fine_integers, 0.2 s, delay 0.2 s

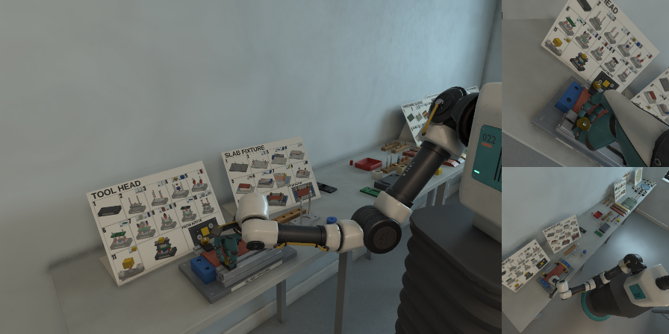R 567 -288 93, 1 0 -100, 55 -84 0, 23, tips 20 28 124, 26 63 124, -1 68 125, -10 43 56, -22 41 51. Base. Camera 570 498 664, -10 -93 -35, -99 12 -4
56691,-28818,9272,30079,8992,91,2299,2048,2760,12376,2584,6296,12412,-131,6823,12502,-997,4312,5640,-2185,4138,5082,0,0,0

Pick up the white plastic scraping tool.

56687,-28811,9176,30094,9005,54,3653,1548,2060,12476,2386,7285,12540,551,7189,12509,-990,4197,6319,-2096,3943,5818,10,7,2
